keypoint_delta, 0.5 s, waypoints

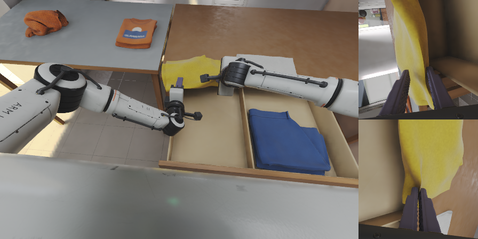R 177 498 491, 6 74 67, 6 -67 74, 4. L 4 517 480, 10 30 95, -2 96 -30, 34. Base. Head 6 60. Camera 669, 0 87 50, 100 0 0

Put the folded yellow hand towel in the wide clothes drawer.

R500499501500498502500504495 L499496490501466511499530491 B500500500
